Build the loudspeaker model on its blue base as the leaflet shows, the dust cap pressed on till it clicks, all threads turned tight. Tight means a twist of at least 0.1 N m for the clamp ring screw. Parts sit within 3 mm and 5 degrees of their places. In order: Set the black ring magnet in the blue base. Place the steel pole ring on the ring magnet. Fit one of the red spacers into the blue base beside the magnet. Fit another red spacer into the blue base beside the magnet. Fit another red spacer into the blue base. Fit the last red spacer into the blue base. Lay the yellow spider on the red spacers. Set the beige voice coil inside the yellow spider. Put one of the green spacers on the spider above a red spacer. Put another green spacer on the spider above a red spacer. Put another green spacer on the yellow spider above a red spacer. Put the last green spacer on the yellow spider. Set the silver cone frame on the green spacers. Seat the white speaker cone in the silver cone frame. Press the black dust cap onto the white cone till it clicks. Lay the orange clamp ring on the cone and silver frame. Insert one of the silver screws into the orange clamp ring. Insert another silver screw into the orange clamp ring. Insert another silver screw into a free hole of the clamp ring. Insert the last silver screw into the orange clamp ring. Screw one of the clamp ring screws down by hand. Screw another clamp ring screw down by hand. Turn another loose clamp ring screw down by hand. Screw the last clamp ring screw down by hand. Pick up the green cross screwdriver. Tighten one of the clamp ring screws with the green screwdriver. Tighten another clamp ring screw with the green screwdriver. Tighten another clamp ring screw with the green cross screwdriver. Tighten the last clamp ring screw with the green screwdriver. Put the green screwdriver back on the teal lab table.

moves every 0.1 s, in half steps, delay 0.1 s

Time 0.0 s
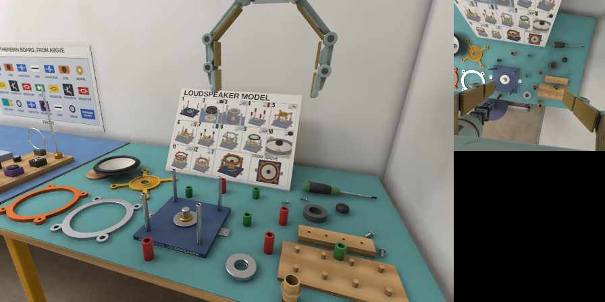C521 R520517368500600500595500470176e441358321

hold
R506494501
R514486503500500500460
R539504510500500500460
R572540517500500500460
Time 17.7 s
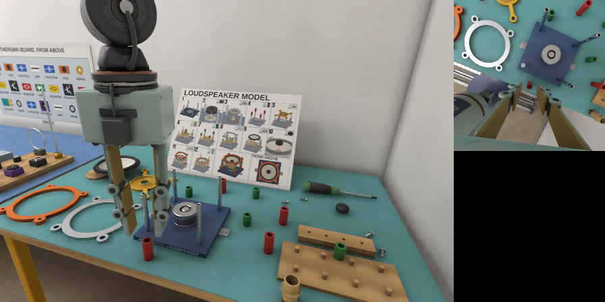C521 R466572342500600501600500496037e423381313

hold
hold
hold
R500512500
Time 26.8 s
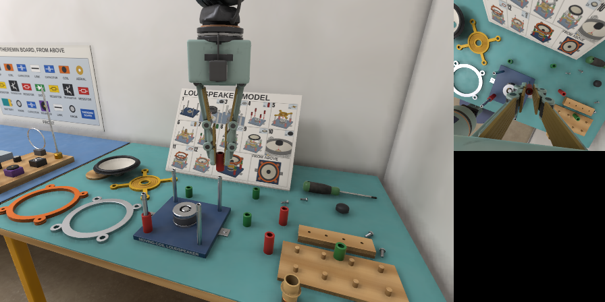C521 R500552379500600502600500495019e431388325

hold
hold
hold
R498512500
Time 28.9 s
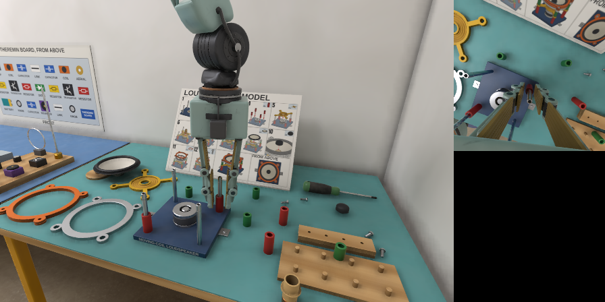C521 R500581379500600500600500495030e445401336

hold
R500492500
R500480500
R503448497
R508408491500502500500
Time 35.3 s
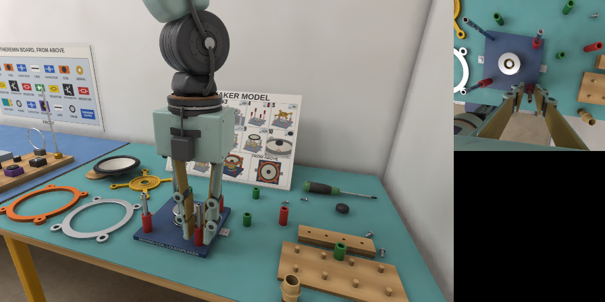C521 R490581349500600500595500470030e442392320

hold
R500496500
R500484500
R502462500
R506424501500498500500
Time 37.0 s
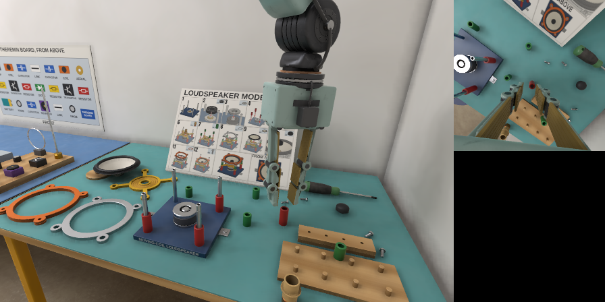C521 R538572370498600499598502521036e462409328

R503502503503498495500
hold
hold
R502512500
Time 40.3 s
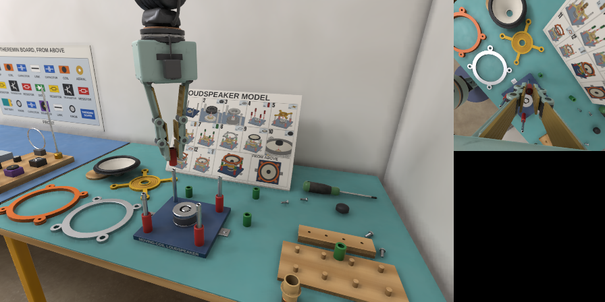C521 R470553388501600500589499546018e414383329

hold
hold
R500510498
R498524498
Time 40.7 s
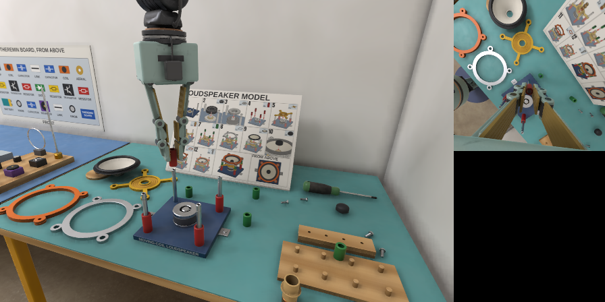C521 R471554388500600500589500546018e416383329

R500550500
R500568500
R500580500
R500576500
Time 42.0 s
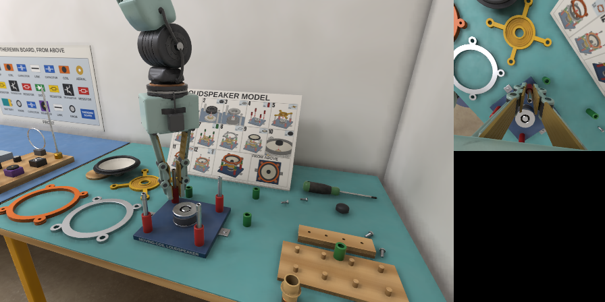C521 R470580388500600500589500546018e428395343

hold
hold
hold
R500498500
R500484500
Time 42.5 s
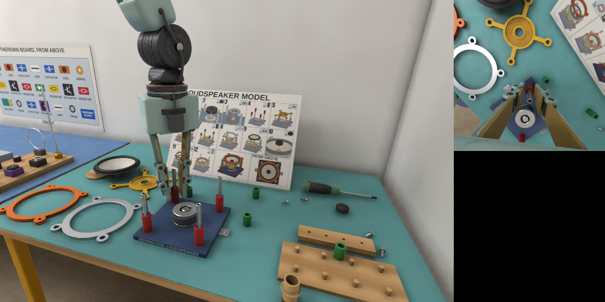C521 R470580388500600500589500546029e428395343

R500466500500498500500
R495430505500496500500
R487410514500492500540
R463440537498478500540
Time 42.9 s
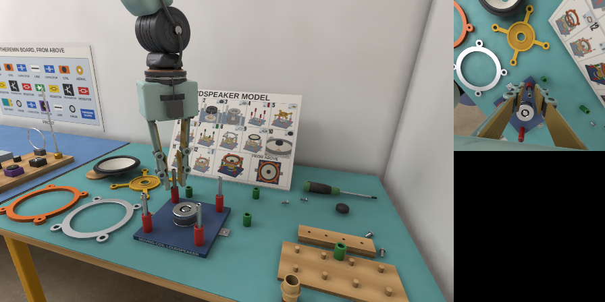C521 R470570389501600501588499548029e424391339

R440500563498464502540
R419558585498452502540
R407584591500444502540
R411582592502446502540
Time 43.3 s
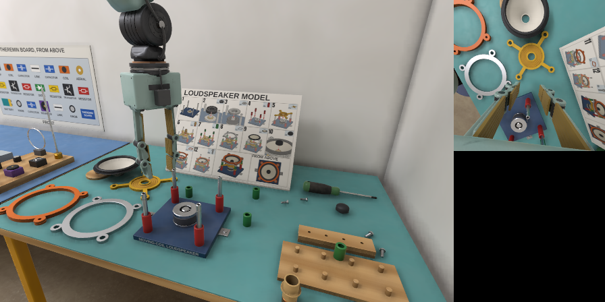C521 R456572402501600499571500571064e416390344

R422558578502454502540
R446528552504468501540
R471512529505482503540
R490502508505494503540
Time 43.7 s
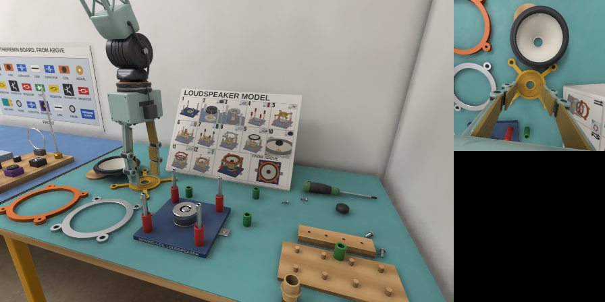C521 R442583416502600498547501588076e411398361

R497502503
hold
hold
hold
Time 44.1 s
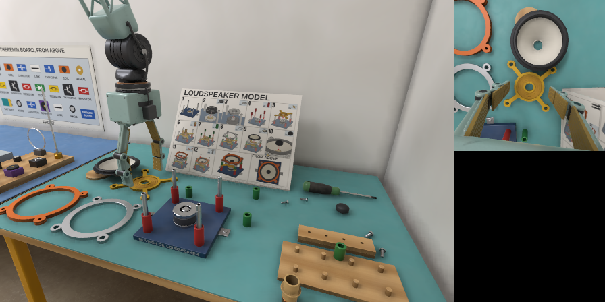C521 R441583417501600500546500589110e410398361

hold
R500512500
R500526500
R500528500
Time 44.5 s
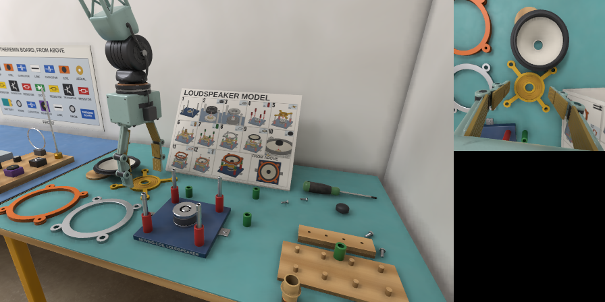C521 R441584417500600500546500589110e411399362

R500520500500498500479
R500510500
hold
hold
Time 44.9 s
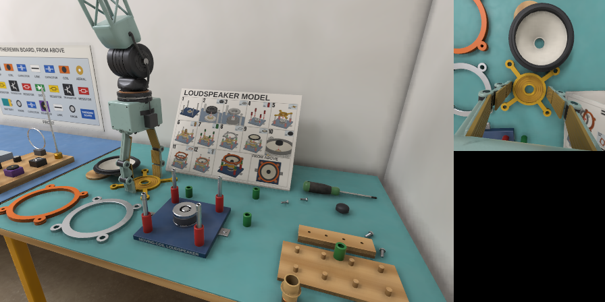C521 R441588417500600500546500589093e413401365

hold
hold
R500498498
R508488491500502500500
R516470483500506500500
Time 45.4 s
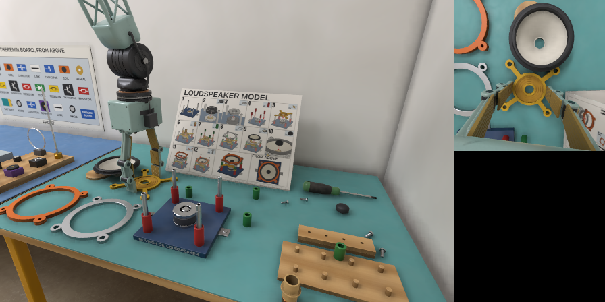C521 R441588416500600500546500589093e413401365

R527442469500516502500
R536416455500530502500
R550394437500550500500
R559388423498564500500
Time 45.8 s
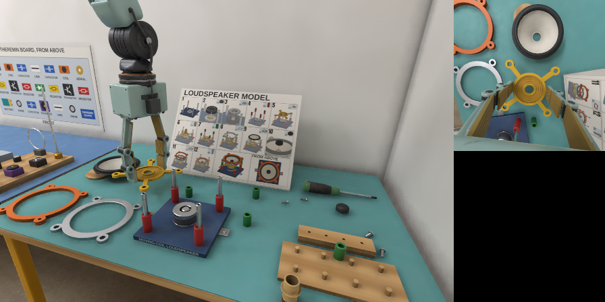C521 R448574409500600501560499580093e412394354

R565402414496572501500
R569426415496574501500
R572458413494576501500
R570482411494576499500
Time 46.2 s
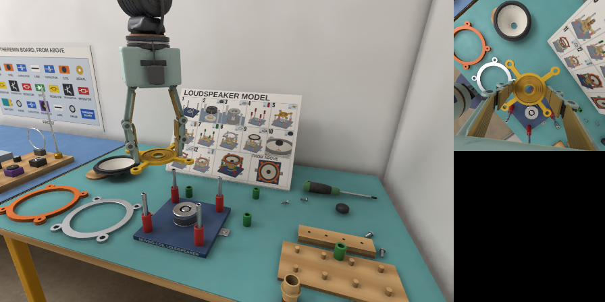C521 R464554389499600502595500531093e412382328

R567500414494574499500
R563504417495570497500
R553516432495558497500
R539526449495544497500
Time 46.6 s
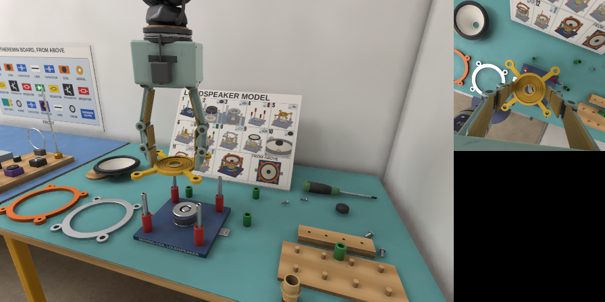C521 R477554372499600502598501481093e419381321

R524526472497526497500
R511518488497512497500
hold
R500504500
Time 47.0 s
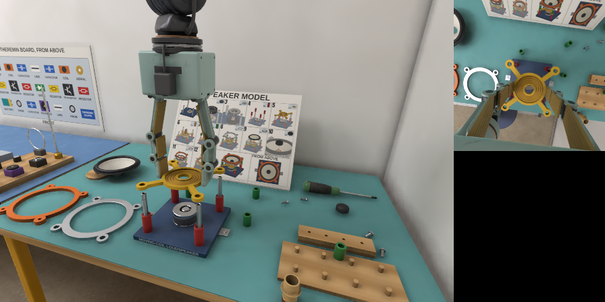C521 R481558369500600500595500469093e422383321

hold
hold
R500510500
R500522500500498502500
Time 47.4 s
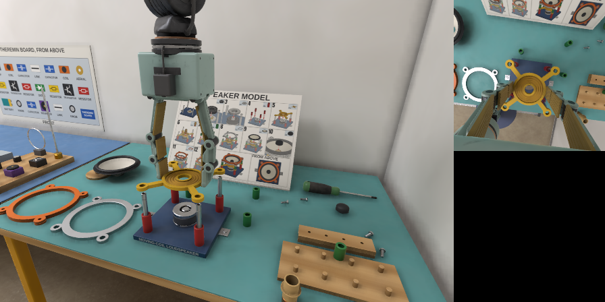C521 R481559369500600500595500469093e422383321

R500542500
R500556500
R502558500
R500550500
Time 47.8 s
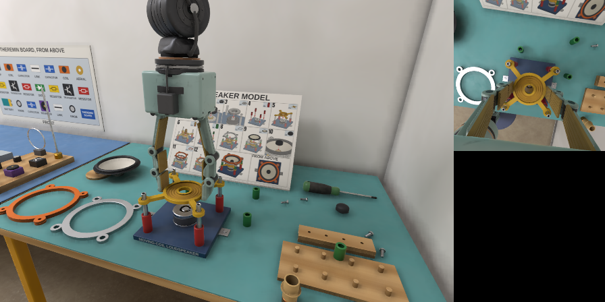C521 R480569369499600499595501470093e427387326

R500530500
R500514500
hold
R500502500
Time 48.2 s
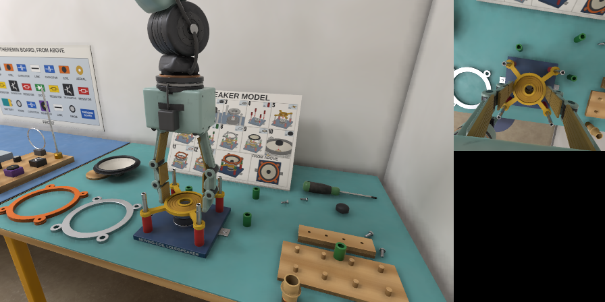C521 R481574369500600500595500470093e432390329

hold
hold
R500502500500500500512
hold
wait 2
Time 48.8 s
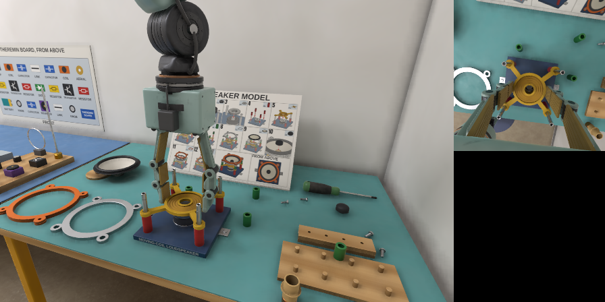C521 R481574369500600500595500470102e432390329

hold
hold
R500492500
R500480500
R508456493500502500460
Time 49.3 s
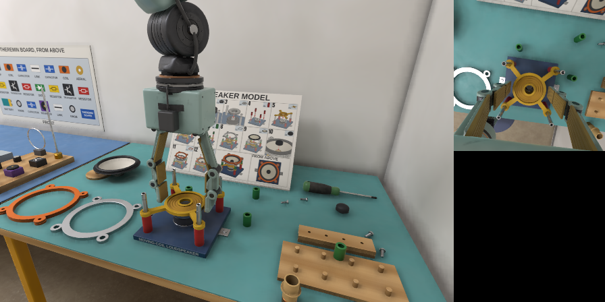C521 R481574369500600500595500470105e432390329

R518426481500506500460
R537418459500512500460
R560436437500518500500
R581466419500524502460
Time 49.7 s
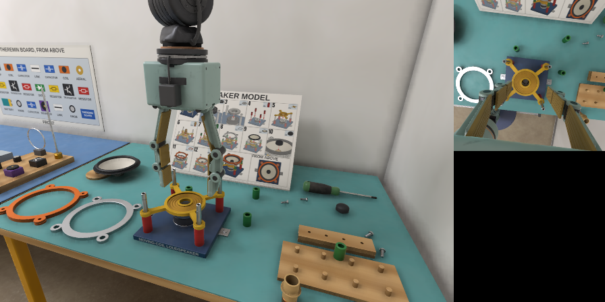C521 R486559363500600501593500464087e426383317

R589486408498526502460
R592504405498528500500
R593518407497528497500
R594538405497528497500
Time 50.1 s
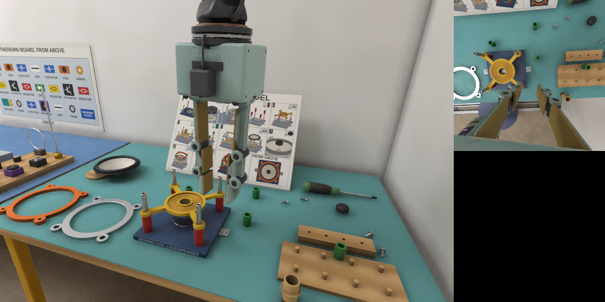C521 R503556346499600502586502449040e433384309

R591560407497528497500
R587568410497526497500
R574556422495522497500
R555534442495516495500
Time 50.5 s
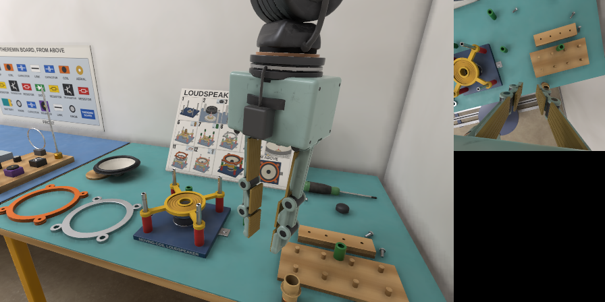C521 R524568325497600502573503431040e454395300

R532516466495510495500
R515504485
R505502495497502495500
hold
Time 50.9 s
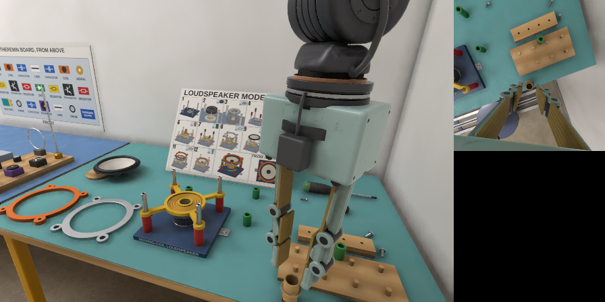C521 R530571319499600501568502427040e457396298

hold
hold
R499508504
R497518505
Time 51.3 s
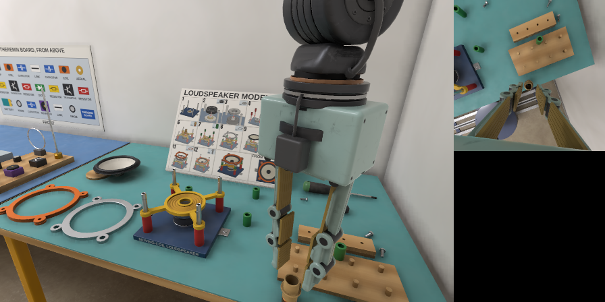C521 R530571319500600500568500427040e457396299

R497530503
R498536500
R500528500
R500514500500500500478
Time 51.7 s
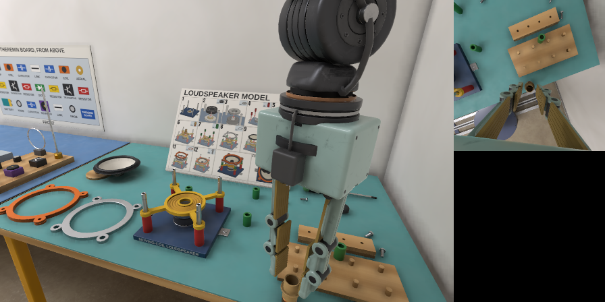C521 R530578319500600500568500427040e461400300

R498504500
hold
hold
hold
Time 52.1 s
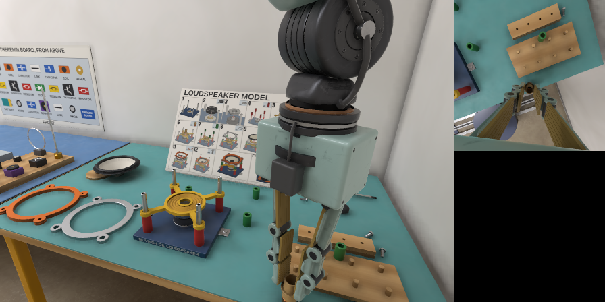C521 R530579319500600500568500427023e461400301

hold
R500498500
R498488502
R492472507500498500500
R477440524500492500500
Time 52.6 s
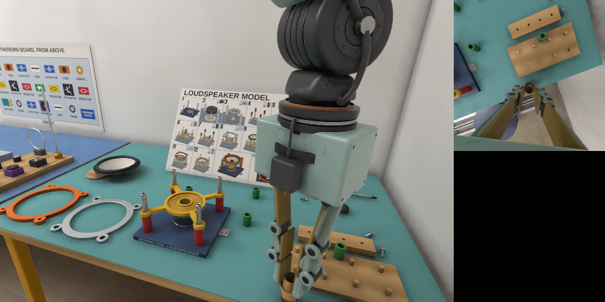C521 R530577320500600500568500427023e461399300

R458412544500486500500
R435404566500480500500
R421420581500476502500
R413452590499474504500
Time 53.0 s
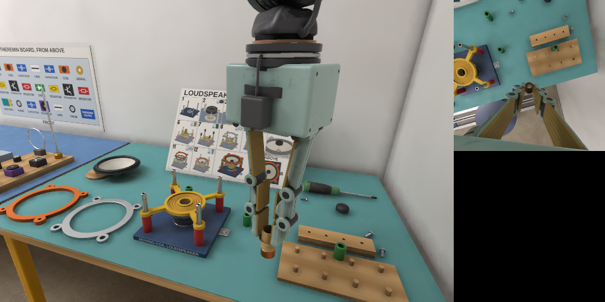C521 R519559330502600500576498435023e445389302

R411480593501472504500
R413498594503472505500
R411500592503472505500
R411502590503474505500
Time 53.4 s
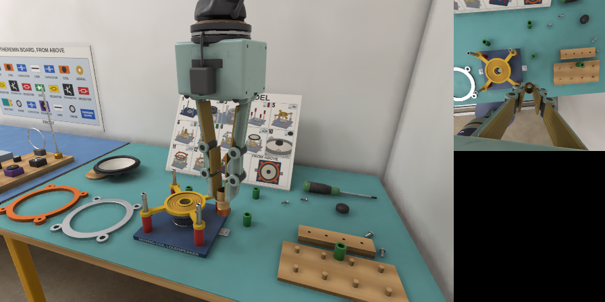C521 R497555352502600499589497454023e428383312

R416504586503474505500
R430514571503478505500
R448526554503484505500
R471528533505490505500
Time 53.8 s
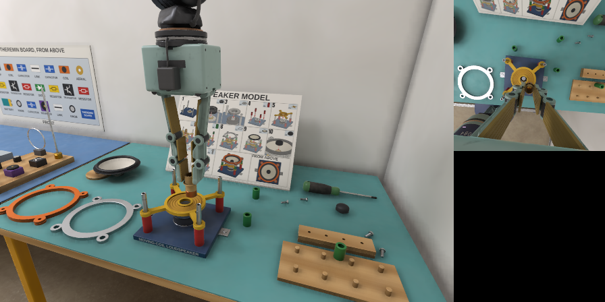C521 R482557367502600498595498468023e421382321

R487520514
hold
R500504500
hold
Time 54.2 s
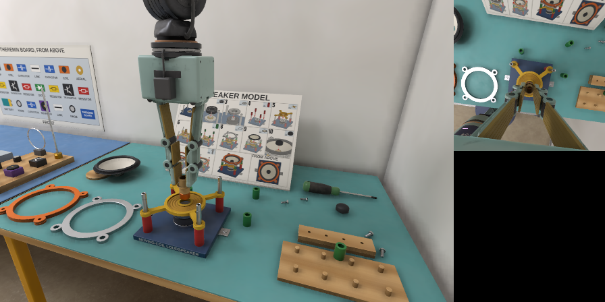C521 R480560369500600500595500470023e423383322

hold
hold
R500512500
R500526500498500500500
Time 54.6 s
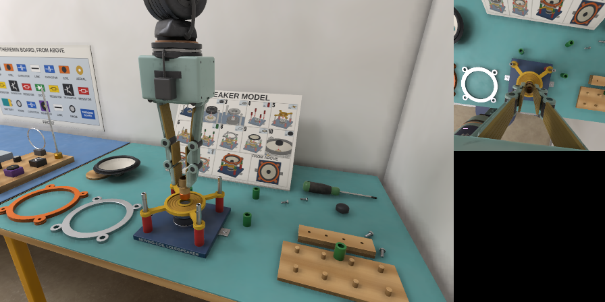C521 R481560369500600500595500470023e423383322

R500540500
R500544500
R500536500
R500520500
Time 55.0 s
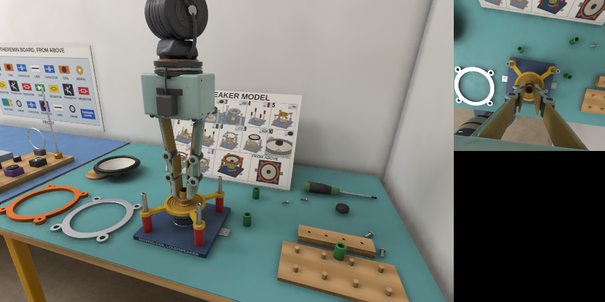C521 R480570369500600499595500470023e429388327

R500506500
hold
hold
R500502500500500500512
hold
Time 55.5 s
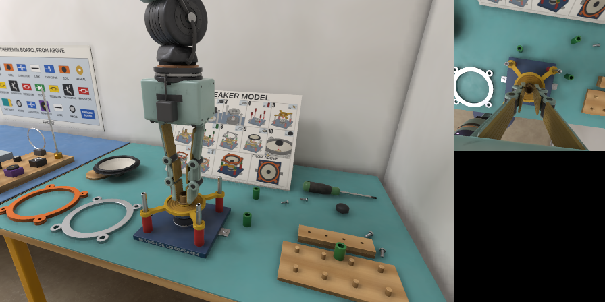C521 R480570369500600500595500470023e429388327

hold
hold
hold
hold
R502492500
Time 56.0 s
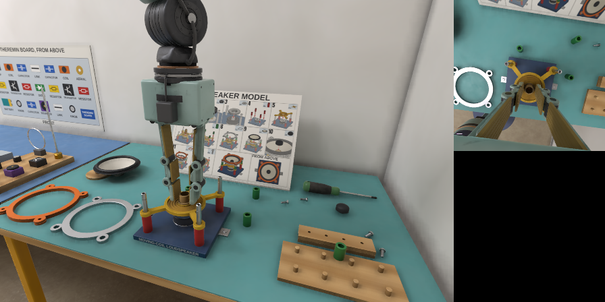C521 R481570369500600500595500470035e429388327

R504476499
R523460499
R551448501
R582456501
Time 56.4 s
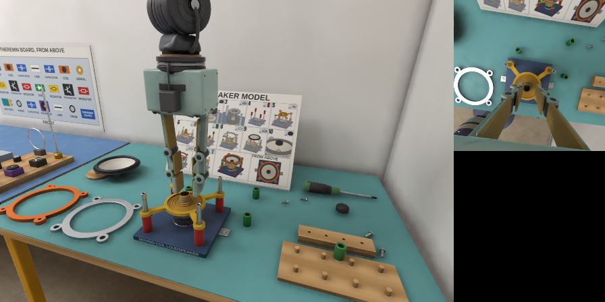C521 R486563369501600500595499470035e427386323

R608478501
R618512501
R615542500
R588562500
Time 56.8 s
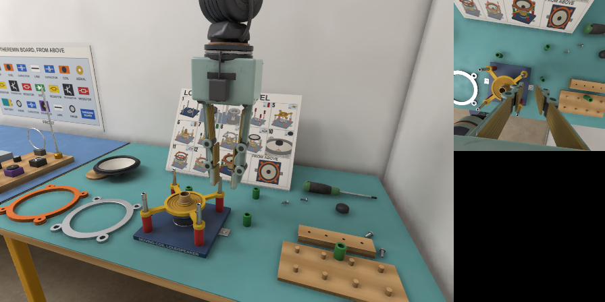C521 R509563369498600500595501470035e441394325

R557572500
R526560501
R510538500
R500518498
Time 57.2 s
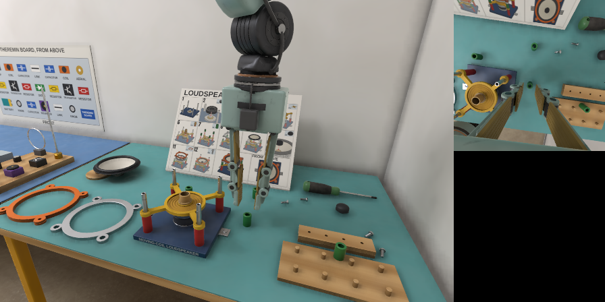C521 R517575369499600499595501470035e452402329

hold
hold
hold
hold
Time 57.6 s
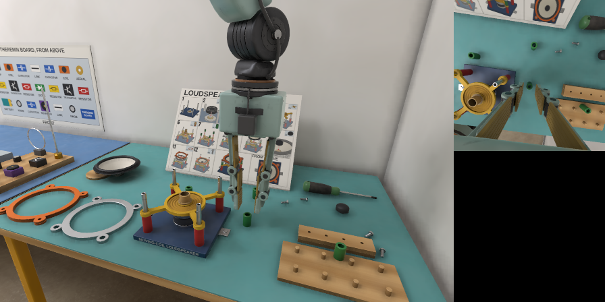C521 R517576369500600500595500470035e451402329

R502512502
R502524500
R502540500
R500544500
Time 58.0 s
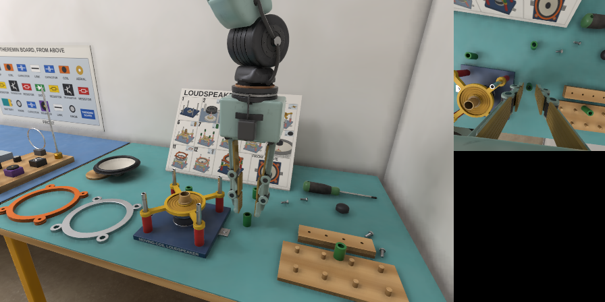C521 R517579369500600499595500470035e453403330

R500536500
R500518500502498498477
R498506500
R498502500500500500500
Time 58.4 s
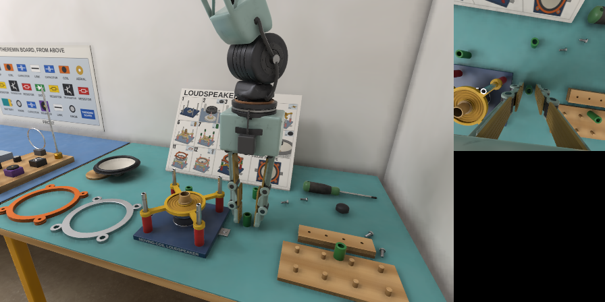C521 R517586369500600500596500471031e456407331

R500500500
hold
hold
R500498500
R500486500
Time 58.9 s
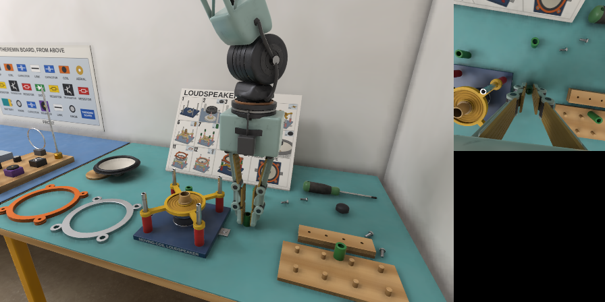C521 R517586369500600500596500471018e456407332

R498468500
R498428500
R493394505
R472378517
